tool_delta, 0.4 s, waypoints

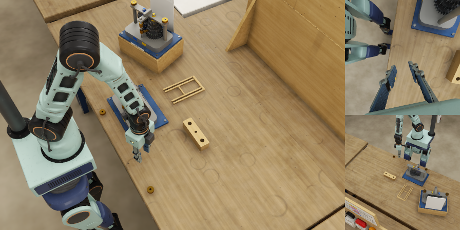R -111 1181 662, -1 100 1, 54 0 84, 42. Base. Camera 1301, 0 81 58, 100 0 0

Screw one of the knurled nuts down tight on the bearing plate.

R422430558500499546500 B500500500
